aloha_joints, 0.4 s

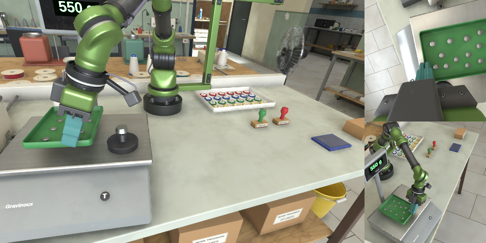R joints 19 34 -14 80 -32 70 56, 418 -307 158, -5 -35 -94, -99 16 -1, 2. Camera 821 -233 412, -81 33 -49, 34 94 7
[0.329, 0.588, -0.247, 1.405, -0.566, 1.219, 0.975, 0.03]

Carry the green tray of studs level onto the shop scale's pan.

[0.326, 0.627, -0.247, 1.446, -0.545, 1.133, 1.031, 0.00]
